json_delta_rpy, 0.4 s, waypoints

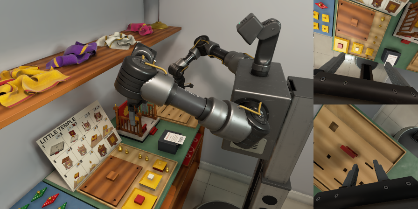R 444 -425 109, -18 -20 -96, -75 66 0, 42. L 506 149 355, 0 0 -100, 0 -100 0, 110. Base. Camera 135 860 884, 32 -80 -51, -93 -37 0

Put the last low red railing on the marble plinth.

{"right": {"position": {"x": 4.0, "y": -42.4, "z": -8.7}, "rotation": {"roll": -0.2, "pitch": 0.0, "yaw": 27.0}}, "left": {"position": {"x": -0.1, "y": 0.2, "z": -0.3}}}
